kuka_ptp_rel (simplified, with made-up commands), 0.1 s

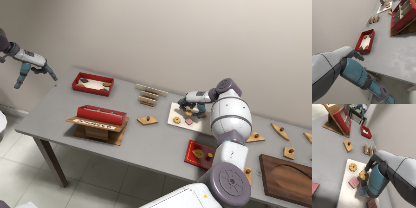R joints 120 37 -83 56 121 -79 -75, 908 -244 54, 0 1 -100, 0 100 1, 21, tips 24 29 133, 25 86 135, 9 54 85. L joints 53 102 -26 119 99 -43 -5, 591 475 79, -6 3 -100, -88 46 6, 106, tips 69 40 133, 33 -130 154, 8 -44 91. Torso joints 289. Base. Camera 192 -356 802, 64 27 -72, 52 -84 14

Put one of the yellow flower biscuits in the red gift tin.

R: PTP_REL {A1 0.18, A2 -0.58, A3 -0.34, A4 1.91, A5 -0.18, A6 0.91, A7 1.40}
R: GRIP(17.9)
L: PTP_REL {A1 0.09, A2 0.09, A3 -0.01, A4 0.01, A5 0.13, A6 0.00, A7 -0.06}
L: GRIP(106.0)
SET_torso({t1 -0.8})
